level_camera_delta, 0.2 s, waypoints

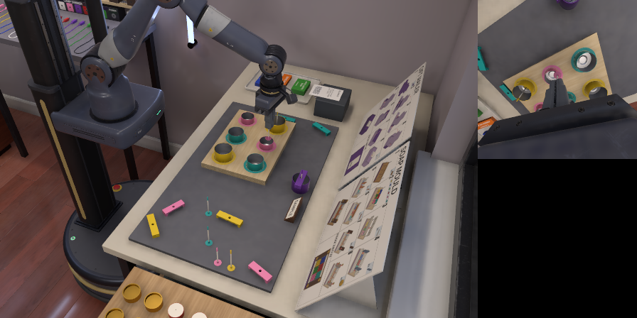R 96 825 1080, 0 100 0, -54 0 -84, 2. Base. Camera 971, 0 67 74, 100 0 0

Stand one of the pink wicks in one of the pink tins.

R497522525500498500498 B500500499
